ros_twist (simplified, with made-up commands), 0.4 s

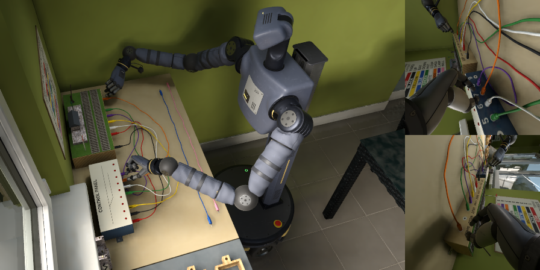R 628 -492 78, 78 -5 -63, 11 99 5, 7, tips 15 33 123, 16 64 125, 7 45 64, -10 42 56, -22 41 51. L 664 19 74, 78 -2 -63, 3 100 1, 6, tips 15 -34 123, 16 -64 125, 6 -45 63, -10 -42 56, -22 -42 51. Base. Camera 799 962 1413, -29 -59 -76, -92 38 5

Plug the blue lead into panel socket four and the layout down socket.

right_twist: {linear: {x: -0.110, y: 0.012, z: 0.097}, angular: {x: -0.12, y: 0.10, z: -0.61}}
right_gripper: {position: 0.009}
right_thumb: {thumb_x: 0.000, thumb_y: -0.004, thumb_z: 0.003}
right_index: {index_x: -0.002, index_y: 0.000, index_z: 0.000}
right_middle: {middle_x: -0.001, middle_y: 0.000, middle_z: 0.011}
right_ring: {ring_x: 0.000, ring_y: -0.005, ring_z: 0.012}
right_little: {little_x: 0.002, little_y: -0.006, little_z: 0.015}
left_twist: {linear: {x: -0.105, y: 0.108, z: 0.048}, angular: {x: -0.09, y: 0.07, z: 0.61}}
left_gripper: {position: 0.008}
left_thumb: {thumb_x: 0.000, thumb_y: 0.003, thumb_z: 0.001}
left_index: {index_x: 0.000, index_y: 0.000, index_z: 0.000}
left_middle: {middle_x: 0.000, middle_y: 0.004, middle_z: 0.021}
left_ring: {ring_x: 0.000, ring_y: 0.003, ring_z: 0.012}
left_little: {little_x: 0.002, little_y: 0.004, little_z: 0.011}
cmd_vel: {linear: {x: -0.001, y: 0.000}, angular: {z: -0.002}}
